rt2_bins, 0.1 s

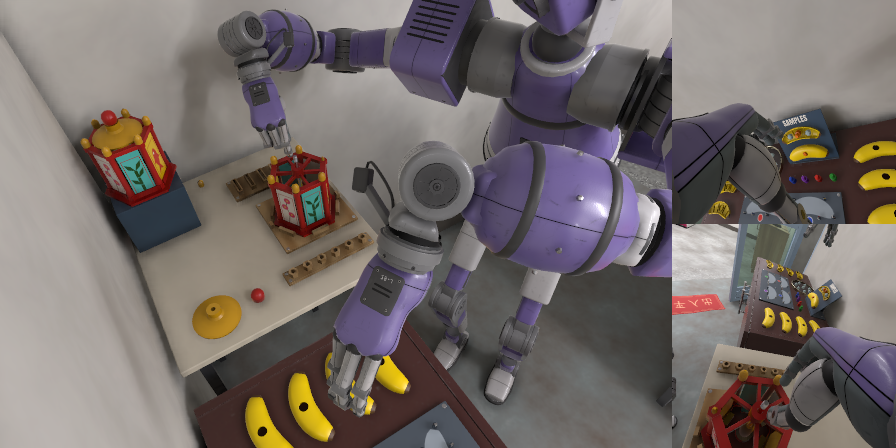R 268 -421 1014, -13 11 -99, 73 69 -2, 16, tips 15 25 125, 15 69 126, 7 42 72, -10 40 66. L 605 -7 1115, 0 0 -100, -100 0 0, 96, tips 15 12 123, 21 -106 124, 4 -106 125, -13 -107 122. Base. Camera 812 148 1632, -50 -43 -75, -58 81 -8

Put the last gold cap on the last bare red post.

0 131 109 129 118 119 115 214 128 128 128 128 128 128 128 128 128 128 128 128 128 128 128 128 128 128 0 128 128 128 128 128 128 128 128 128 128 128 128 128 128 128
